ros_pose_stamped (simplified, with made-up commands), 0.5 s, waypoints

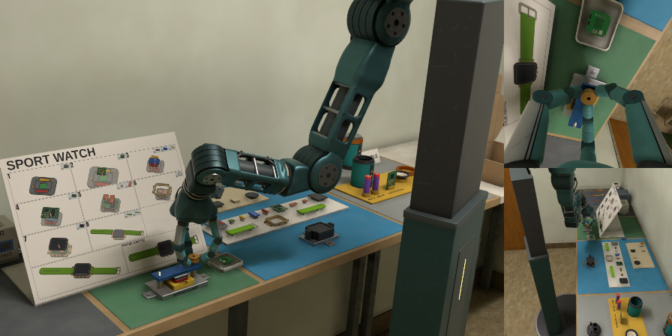R 312 323 60, 0 -1 -100, -89 46 0, 26, tips 0 -20 152, 19 11 152, -19 11 152. Base. Camera -474 1323 694, 51 -80 -32, -83 -56 5
pose: {position: {x: 0.3119, y: 0.3235, z: 0.0601}, orientation: {x: 0.520, y: -0.854, z: 0.002, w: 0.002}}
gripper: {position: 0.0260}
thumb: {thumb_x: 0.0000, thumb_y: -0.0204, thumb_z: 0.1523}
index: {index_x: 0.0189, index_y: 0.0109, index_z: 0.1519}
middle: {middle_x: -0.0188, middle_y: 0.0108, middle_z: 0.1523}
base: {forward: 0.0000, left: 0.0000, turn_left: 0.000}

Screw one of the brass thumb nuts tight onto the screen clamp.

pose: {position: {x: 0.3111, y: 0.3227, z: 0.0594}, orientation: {x: 0.892, y: -0.451, z: -0.001, w: 0.002}}
gripper: {position: 0.0141}
thumb: {thumb_x: 0.0000, thumb_y: -0.0145, thumb_z: 0.1504}
index: {index_x: 0.0118, index_y: 0.0067, index_z: 0.1494}
middle: {middle_x: -0.0114, middle_y: 0.0067, middle_z: 0.1488}
